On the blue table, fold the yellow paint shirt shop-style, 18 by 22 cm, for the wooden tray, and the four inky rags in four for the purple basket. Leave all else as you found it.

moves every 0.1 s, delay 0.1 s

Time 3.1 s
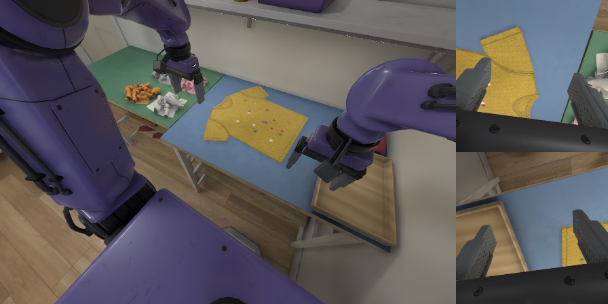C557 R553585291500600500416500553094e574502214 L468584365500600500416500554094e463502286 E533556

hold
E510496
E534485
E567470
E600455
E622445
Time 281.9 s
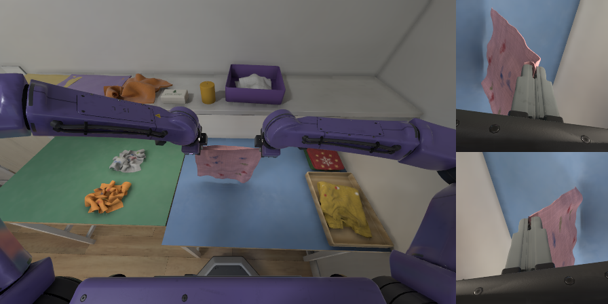C551 R535610345501588548498548412002e611551286 L474609347502588548502452588003e415520277 E500550

R501508499 L499509499
R501518497499501500500 L498519497499500500500
R501531492498501500500 L497533492497500501500
R501539486495501500500 L497541485495500501500
R501543477493500500500e502516504 L497544476493500501500e505509514
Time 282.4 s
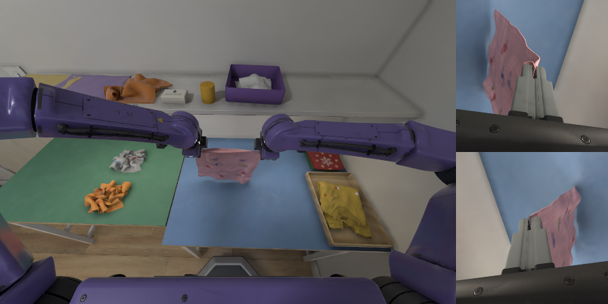C551 R536617344502589546497546411002e611553287 L474617346501589546503454589003e417521279 E500550

R500542468491500500500e503516503 L497543468491500501500
R500540462489500500500 L497541462489500500500
R499539459488500500500 L497539459488500500500
R499539458487500500500 L497538457487500501500
R499538457486500500500 L497539457486500501500
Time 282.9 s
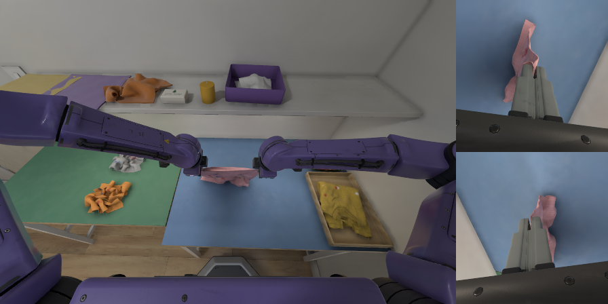C551 R535633330501594533497533406002e612558289 L473633332502594533503467594003e418525284 E500550

R499538456486500500500e500515504 L497538457486500501500
R500537456486500500500 L497538456486500501500
R500537455485500500500 L497536455486500501500e503516516
R499535454485500500500 L497536453485500501500e503519517
R499534453484500501500 L497535453484500501500e503520517
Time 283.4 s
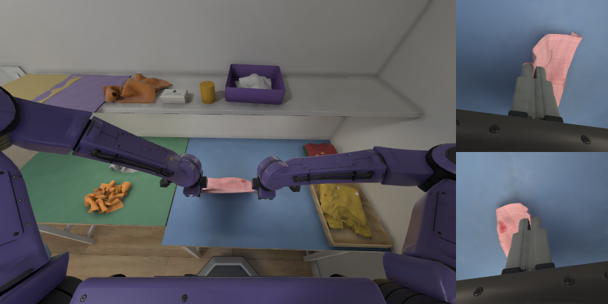C551 R535647314501599517497517401002e611564290 L473647316501599517503483599003e420531289 E500550

R499533453485500500500 L497533454484500501500e504521516
R500527460486500500500 L498527460487500501500e504519514
R500521468489500500500 L499520468490500501500
R500512480 L499512480
hold
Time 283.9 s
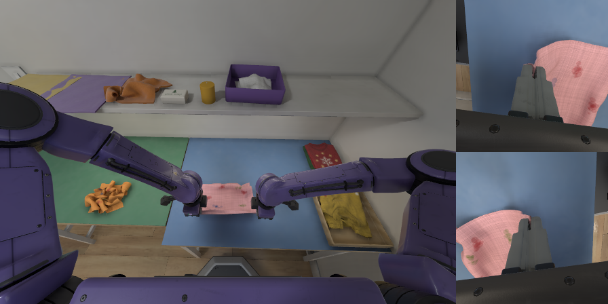C551 R534658299500600499497499400002e611570292 L472658301500600499503501600003e421537295 E500550

R500502496 L499503495498500500500
L499501498
hold
hold
hold
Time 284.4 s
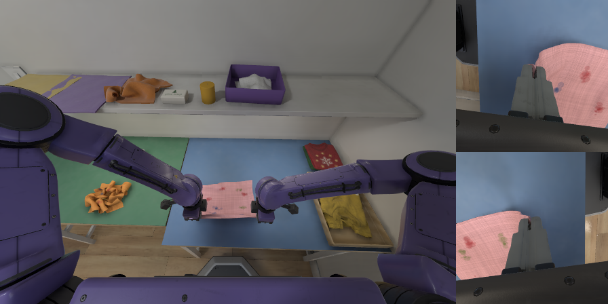C551 R534659297500600497496497400002e610570292 L472659299500600497503503600003e421538295 E500550

R501495505500498500500 L501496502500499501500
R502489512500497500500 L502492505501497501500
R502483523501495500500e503492497 L504488511501495501500
R502480532501493500500e501493498 L506486515502493500500
R501482539502491500500e499495500 L506488521502492500500
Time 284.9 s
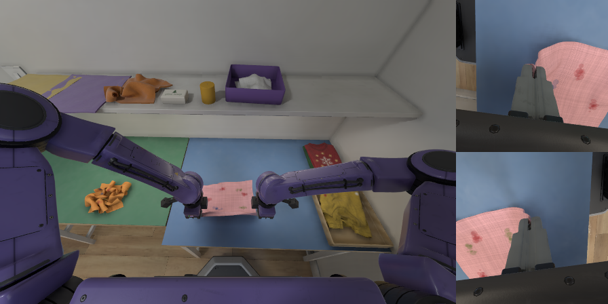C551 R535654304500600498502498400002e611568291 L473656302500600498497502600003e421536294 E500550

R501486543502491500500 L505491524502491500500
R499495543501492500500 L503498528500492500500
R498504542499494500500 L501506530
R497515539497497500500 L499514532498497500500
R497523537497498500500e483516514 L497521532497499500500
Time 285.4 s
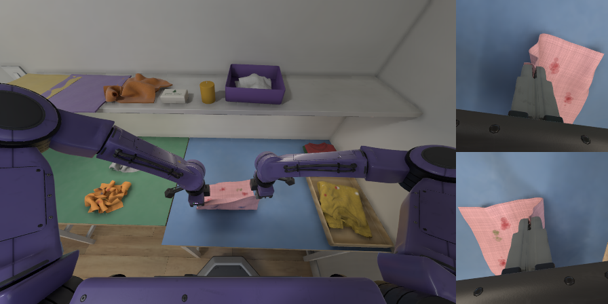C551 R534654321500600497511497401002e607567294 L474657314500600497489503599003e421539295 E500550

R496528534496499500500e480520515 L496525531496499500500e498532516
R496530533496500499500e478521516 L496526530495500500500
R496530532495500499500e476521514 L497527529495500499500
R496530532495500499500e475523513 L496526529495500499500
R496530533496500500500 L497526529495500499500
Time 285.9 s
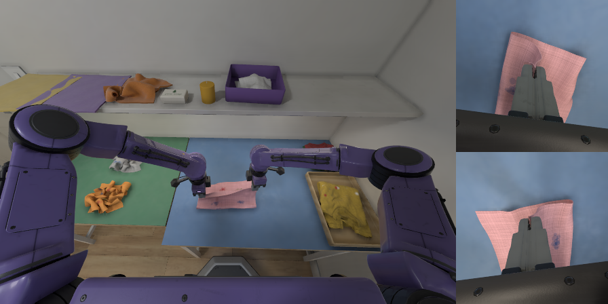C551 R533667334502599489512489401002e598576300 L473668326500600490489510599003e421553301 E500550

R497529532496500500500 L497526529496500499500
R497525528 L497522525497500499500
R498519521498500500500 L498516519
R498511513 L498509511499500500500
hold
